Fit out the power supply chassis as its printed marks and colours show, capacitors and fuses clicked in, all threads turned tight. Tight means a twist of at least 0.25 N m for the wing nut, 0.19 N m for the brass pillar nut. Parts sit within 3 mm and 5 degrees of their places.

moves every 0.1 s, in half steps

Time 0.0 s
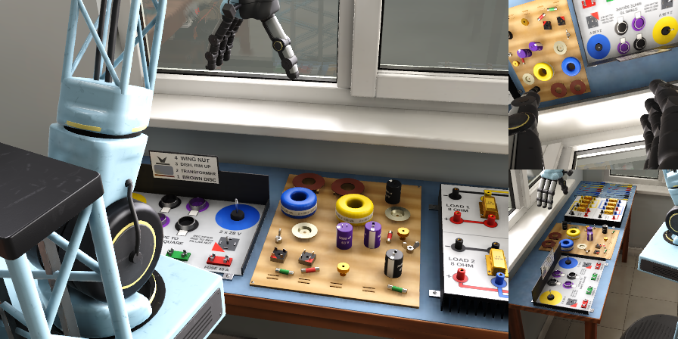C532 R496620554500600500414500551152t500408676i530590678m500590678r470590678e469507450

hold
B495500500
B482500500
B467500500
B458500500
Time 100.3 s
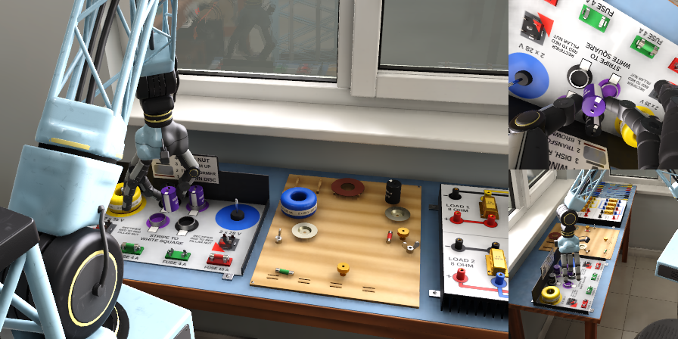C532 R442689537501600499401500486027t500474675i530596676m500525677r470597676e462529469

R452530512
R483524504
R496510502t500536482i500498501r500499500
Rt500533485m500449471
Rt500528488i500495502m500455477r500497501
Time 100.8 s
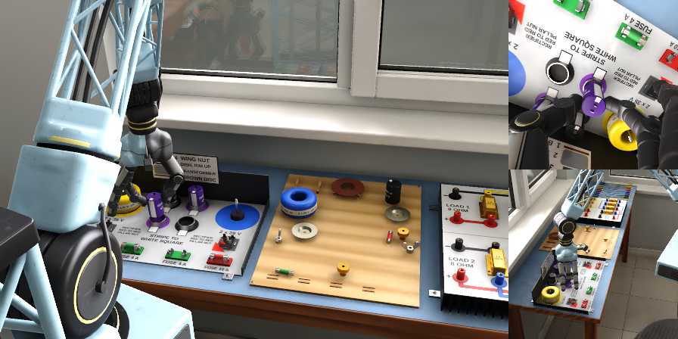C532 R436693539500600500401500486027t500474675i530595676m500525677r470596676e459532474

Rt500523492i500493503m500462483r500493503
R502500498500498502500t500517494m500470488
R502502496500496504500t500516495i500499500m500471489r500497501
R502504498500496502500t500517494i500503499r500501499
R502506498
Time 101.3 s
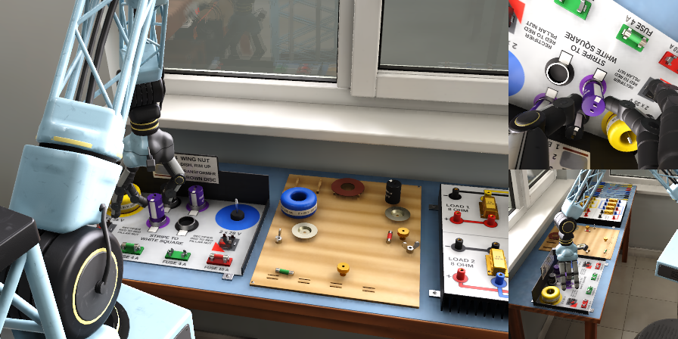C532 R436694539499600499401499483029t500473675i530590678m500525677r470590678e460533474

R500510500i500504498r500503499
R500514500
R500514500
R500512500
R502512498t500519493i500501500m500468486r500501499
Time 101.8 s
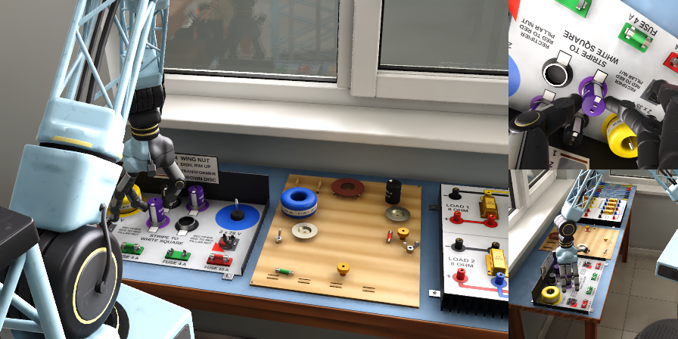C532 R436697539499600499401499483029t500473675i530594676m500525677r470594677e460535476

R502516498t500522492m500464484
R500518500t500526489m500459479
R500522500t500530487m500454475
R500526498t500534484m500449470
R500524498t500537481m500446466
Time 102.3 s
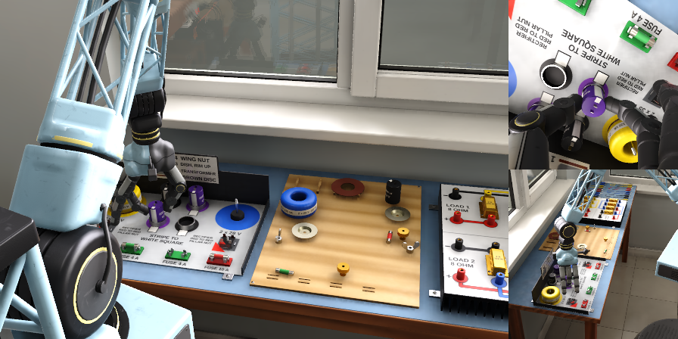C532 R436699539499600500401499483027t500474675i530594676m500525677r470594676e460536477

R500526498t500537481m500445466
hold
R500514498
R500502500
R500498500
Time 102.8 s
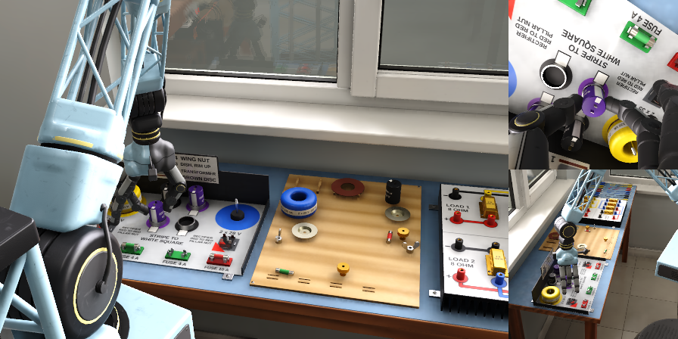C532 R436699539499600499401499483027t500474674i530594676m500525677r470594676e460536477

R500498498
R500498500500500500500m500446467
Rt500532486i500498501m500452474r500498501
Rt500525490i500497501m500460481r500497501
Rt500512497i500499500m500481494r500499501
R500498500t500500499i500501499m500499500r500501499
Rm500500499r500502499
R500498500t500500499m500500499
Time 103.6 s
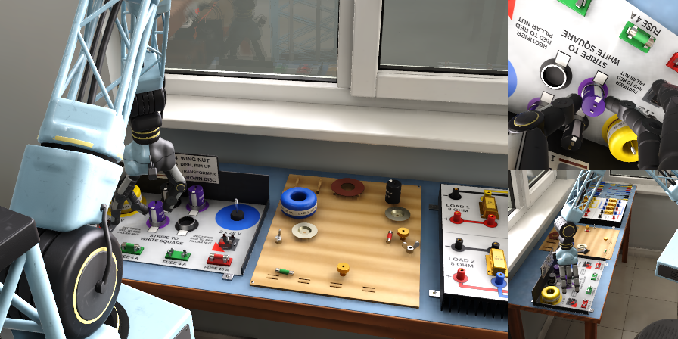C532 R436699539499600499401498483032t500472675i530593676m500527678r470594676e461536477

R500484500t500500499i500501500
R500462500t500499500m500501500
R506434499500506500500t500495500i500506498m500505500r500506498
R517412496500514500500t500490501i500517491m500510501r500518491
R541414491500536500500t500489501i500519489m500510501r500520489
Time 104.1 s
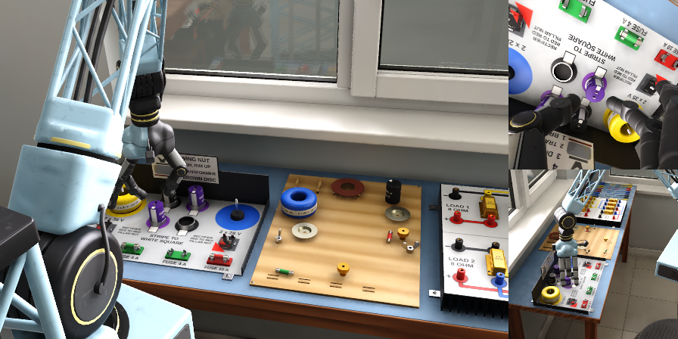C532 R438686539499600500401499488040t500468675i530601674m500531677r470601673e461528468

R572434486498566500500t500492501i500516490r500517489
R593462483498586500500i500514489r500513490
R599486482500592500500i500511491r500510492
R599498480500592500500r500507494
R601500480500594500500
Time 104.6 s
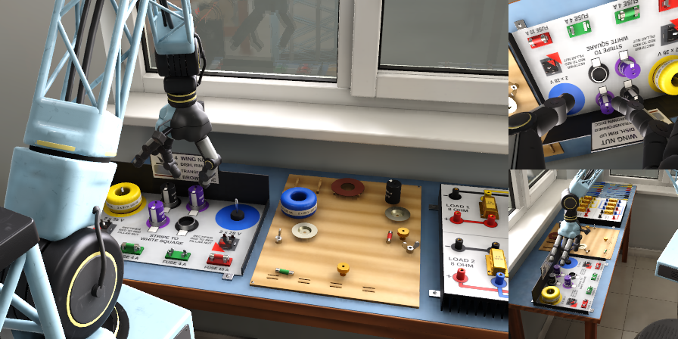C532 R461676534498600501420498560054t500460676i530623658m500538678r470623658e462520457

R601500480498594500500
R601500480498592500500i500501499r500501499
R601500480500592498500
R599500480500592498500
R599500480500592498500
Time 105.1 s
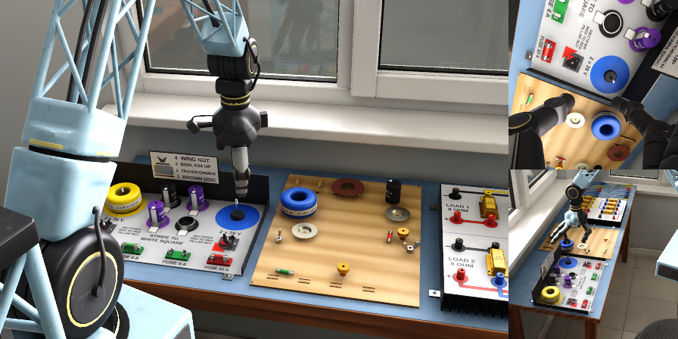C532 R489676529499600502498498600054t500460676i530624657m500538678r470624657e464520456

R601500480500592498500
R601502480500592498500
R599506480500592498500
R589528482498582500500
R574550487500568500500
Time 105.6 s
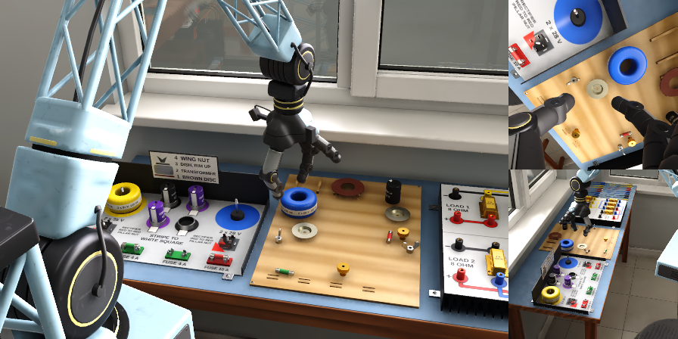C532 R515678523500600502574499567055t500460676i530625657m500538678r470624657e468525461

R548560490500544498500
R519552494500518498500
R500532498
R498512500500500498500
hold
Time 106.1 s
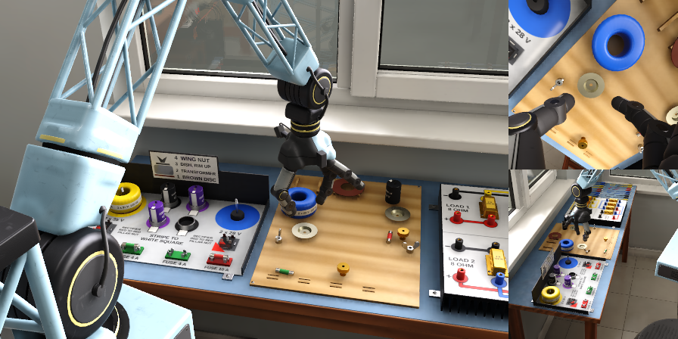C532 R522689522501600501587498550055t500460676i530625657m500538678r470624657e472531467

hold
R500518500500498500500
R500536500
R500548500
R500550500
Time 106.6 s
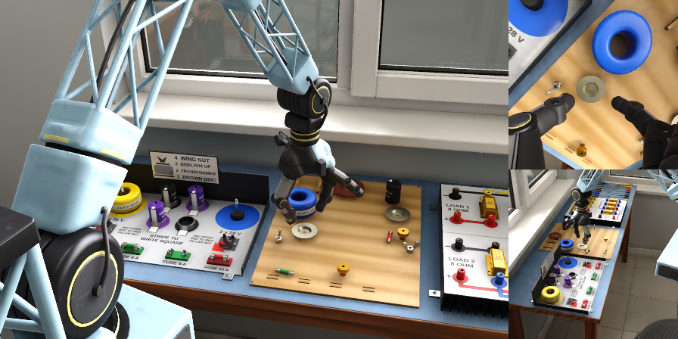C532 R522696522501600501586498550055t500460676i530625657m500538678r470624657e474535470

R500548500
R500538500
R500520500
hold
hold
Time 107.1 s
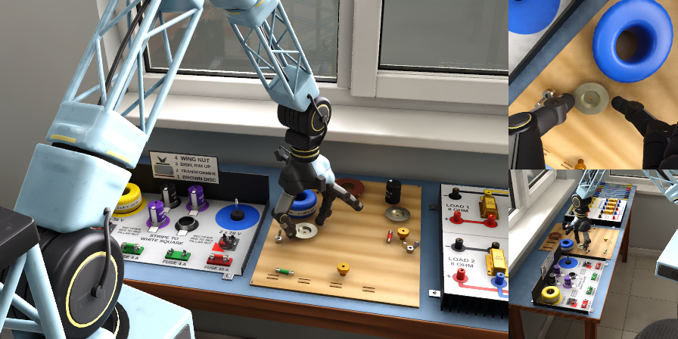C532 R522704522501600501586498550055t500460676i530625657m500538678r470624657e477540474

Rt500501500m500498500
Rt500505500m500495500
Rt500508500m500491500
Rt500511500m500489500
Rt500511500m500489500
Rm500493500
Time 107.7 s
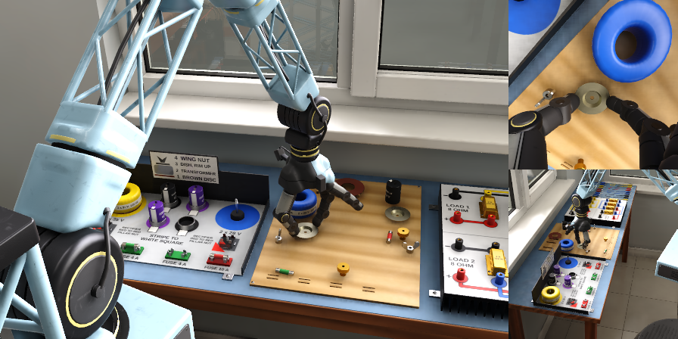C532 R522703522501600501586498550036t500469676i530625657m500528678r470624657e477539473

Rt500504499i500498502m500493498r500498502
Rt500506498i500493506m500487495r500493506
Rt500509497i500493506m500482494
R500500498i500492506m500483494r500492506
R500498498i500492506r500492506
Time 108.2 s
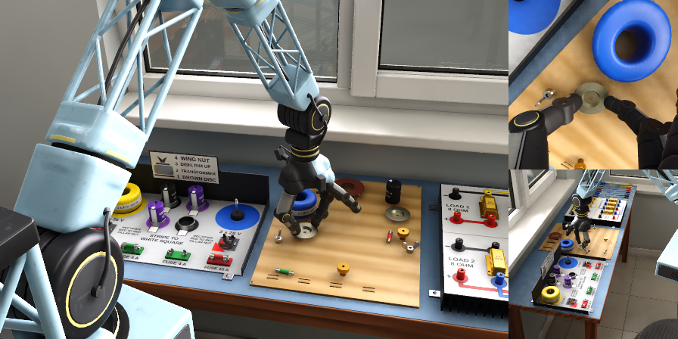C532 R522703522501600501586498550031t500471676i530618663m500526678r470618663e477539473

R500494500i500492506r500492506
R500488500i500492505r500492505
R498474500i500492505r500492505
R495458493i500492505r500492505
R483446470i500492505r500492505
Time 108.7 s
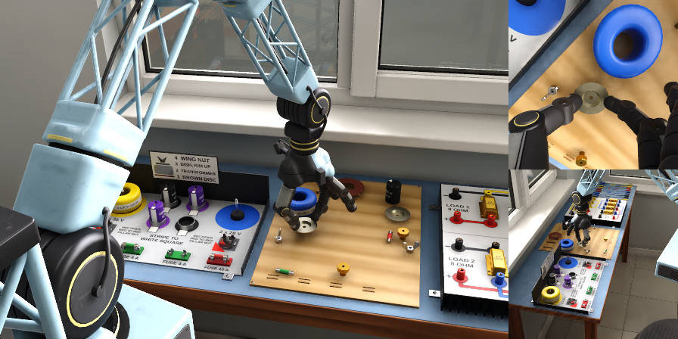C532 R521698522501600501586498550031t500471676i530606671m500526678r470606671e475536471

R464444447500498500500i500492505r500492504
R434460444500482500500
R409482455500464500500
R393492487498446500500i500499500r500496501
R385490517498430502500
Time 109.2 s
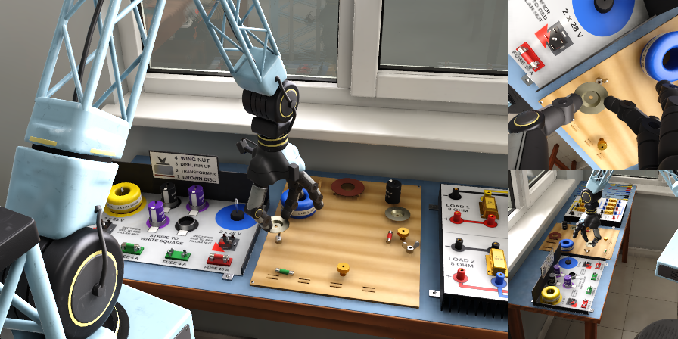C532 R502689511502600503571497570031t500471676i530598676m500526678r470597675e465523459

R385490535498424502500
R389488539498424502500i500498500
R387488539500424502500
R387490539500424502500i500497501
R389490539500426500500
